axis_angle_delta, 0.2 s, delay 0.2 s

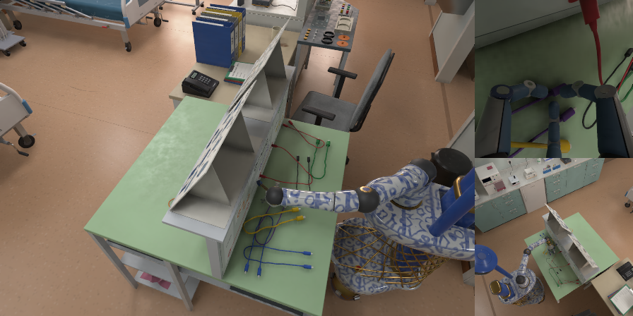R 614 167 14, 6 -55 -83, -83 -50 27, 22, tips 0 -19 133, 16 9 133, -17 10 133. Base. Camera 532 962 1185, 21 -62 -75, -95 -32 0

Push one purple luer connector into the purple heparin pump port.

position: 0.1 0.0 -0.5; gripper: 2.2; thumb: 0.0 0.0 0.0; index: 0.0 0.0 0.0; middle: 0.0 0.0 0.0
base: 0.0 0.0 0.0
